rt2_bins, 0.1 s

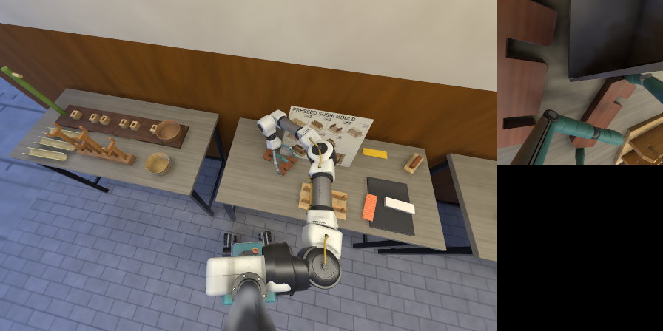R 573 -235 -11, -38 -37 -85, -60 -60 53, 131, tips 0 53 154, 71 41 199, -70 40 200. Base. Camera 82 -9 1018, 43 -2 -90, -5 -100 0

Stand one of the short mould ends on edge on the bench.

0 128 128 134 135 120 128 85 128 128 128 128 128 128 128 128 128 128 128 128
